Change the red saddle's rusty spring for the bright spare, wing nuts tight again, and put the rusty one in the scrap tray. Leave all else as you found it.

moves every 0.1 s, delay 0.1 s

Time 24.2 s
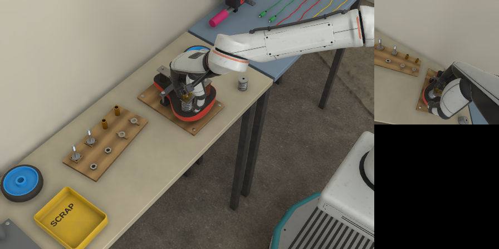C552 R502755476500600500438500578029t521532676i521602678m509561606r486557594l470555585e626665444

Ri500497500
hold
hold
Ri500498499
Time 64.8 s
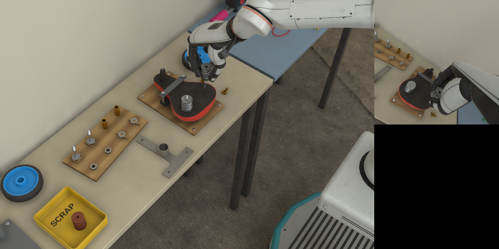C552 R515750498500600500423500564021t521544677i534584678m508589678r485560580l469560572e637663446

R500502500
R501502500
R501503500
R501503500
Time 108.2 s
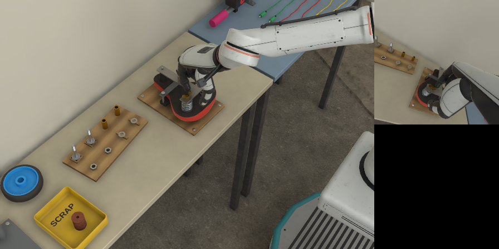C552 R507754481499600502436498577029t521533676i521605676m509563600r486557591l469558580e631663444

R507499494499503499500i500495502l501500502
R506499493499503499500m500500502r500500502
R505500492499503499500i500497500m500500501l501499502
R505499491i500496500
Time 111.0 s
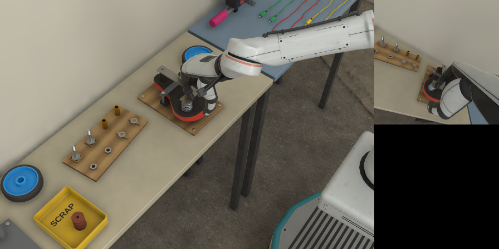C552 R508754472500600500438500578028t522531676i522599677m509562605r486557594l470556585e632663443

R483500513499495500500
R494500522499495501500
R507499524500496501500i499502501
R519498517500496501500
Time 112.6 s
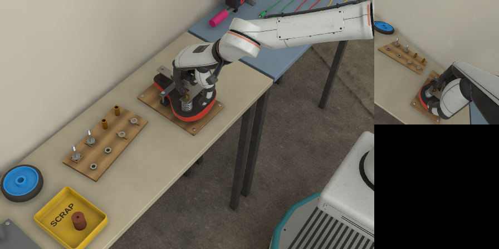C552 R506755481500600500418501557029t522531676i521601678m509562605r486557594l470556585e632663445

R520499488500496500500
R509500481500496500500
R496500480500495500500
R485500487500495500500
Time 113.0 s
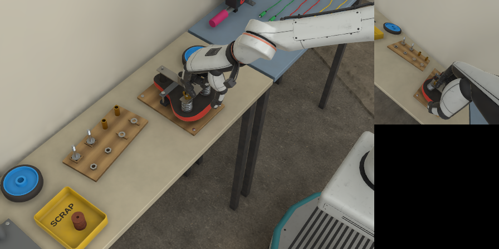C552 R512755476500600500415500552029t522531676i521601677m509562606r486557594l470556585e640662443

R479500498500495500500
R482500512499496500500i500500501
R490500522499496500500i500501501
R502499523500496501500
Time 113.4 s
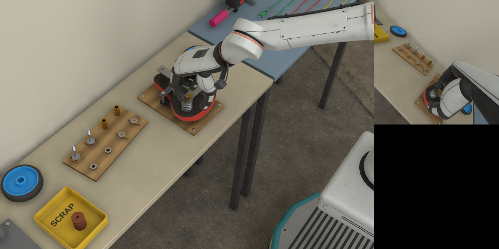C552 R504755477501600500411500546028t522531677i522600678m509562605r486557594l470556585e634663445

R512499518500496501500
R516498510500497501500
R515499503
R510499497500507500500
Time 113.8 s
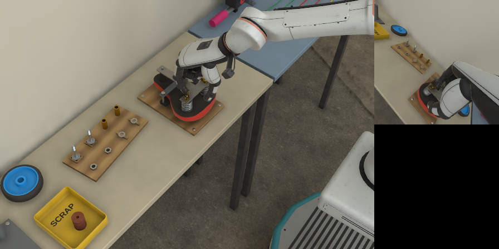C552 R508755483500600500409500541029t522531677i522602678m509562605r486557594l470556585e635663446

R504500493500515499500
R500499492500519499500
R499499493501520499500
R499499494501520499500
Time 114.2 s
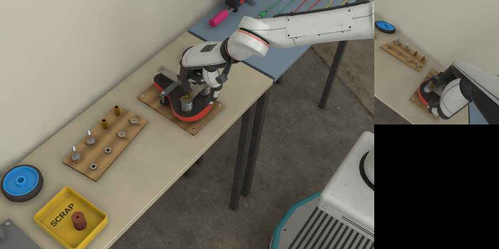C552 R510755481500600499420500560029t522531677i521603678m509562606r486557594l470556585e636663444

R499500494500519500500i500497499
R499500493500519500500i500496499
R499500493501519499500
R498500494501519499500i500495499
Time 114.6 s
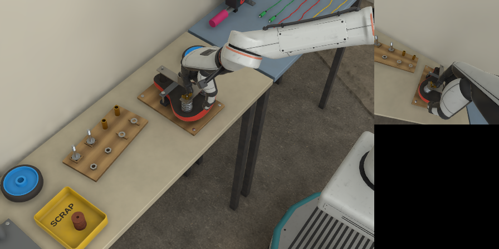C552 R509755479499600500441500580030t522531676i521603678m509562606r486557594l470556585e633663444

R497499494500520499500
R497500494500520499500i500494499
R497500495500519499500
R497500494500519499500i501493499
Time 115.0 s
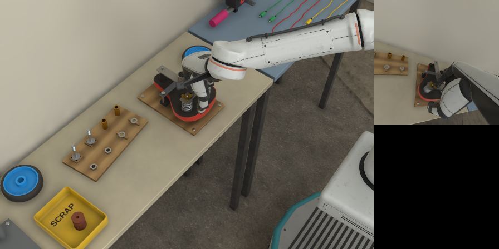C552 R507755477500600500467500594030t522531676i521603678m509562606r486557594l470556585e624665443

R497500495500518499500
R498500496500511500500i501492499
hold
Ri501491499
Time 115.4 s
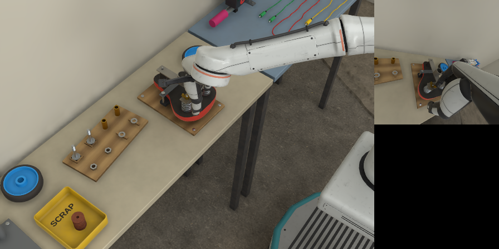C552 R506755476499600500487500599030t522531676i521603678m509562606r486557594l470556585e616667442

hold
Ri501490499
R501499498t500496500i500494499
R500498501t500491500i500501500
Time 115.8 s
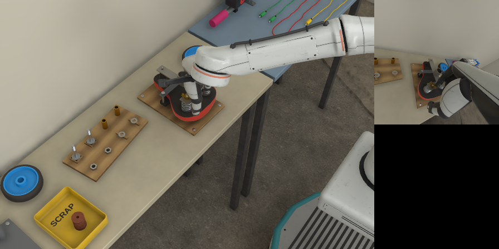C552 R506755476500600500487500599029t522531676i521603678m509562605r486557594l470556585e616667442

R500496505t500486500i500509500
R500489504t500486500i500515500
R500481502i500514500
R502473499t500495500
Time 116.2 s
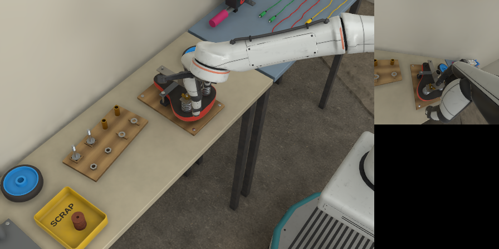C552 R505752477500600500487500599050t521516677i521615678m509562606r486557594l470556585e616667443

R505468497
R509462493
R513459488
R518460484500500499500
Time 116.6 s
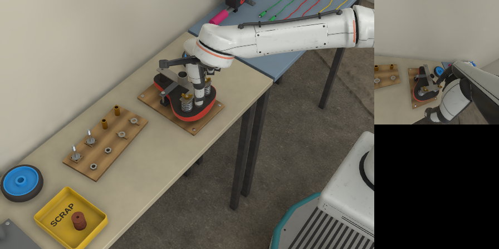C552 R508737475499600500487500599056t521513677i521619678m509562606r486557594l470556585e620666442

R522463481
R522468481
R521472481
R516479485
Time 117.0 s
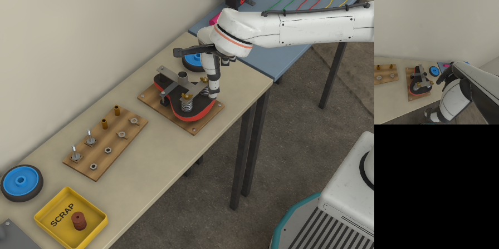C552 R516722467499600500487499599056t521513677i521619678m509562606r486557594l470556585e628664441

R511486491
R506493496
R503497499
R502499500
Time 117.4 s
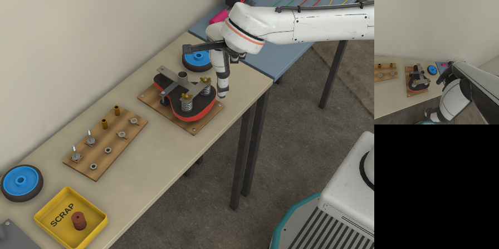C552 R520717463500600500487500599056t521513677i521619678m509562606r486557594l470556585e632663441

hold
hold
hold
hold
